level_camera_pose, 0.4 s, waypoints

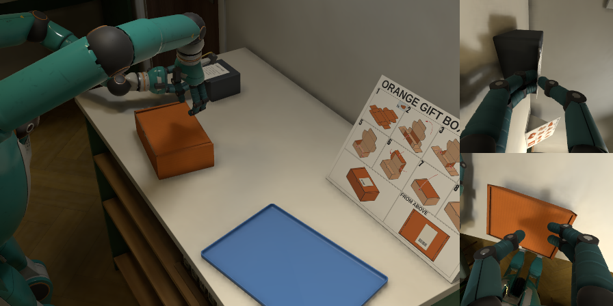R -120 777 1267, -8 98 19, 65 20 -73, 36, tips 0 -27 146, 12 26 147, -12 26 146. L -130 874 1583, 93 10 35, 9 -99 4, 0, tips 0 10 145, 12 -6 146, -12 -6 147. Base. Camera 947, -1 60 80, 100 1 0
R470694567492598519565520427036t500500500i500500500m500500500 L468719646593510535509401504000t500500500i500500500m500500500 B500500500

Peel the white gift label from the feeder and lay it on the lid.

Rm500500501 L468717646t500495498i500501500m500501499
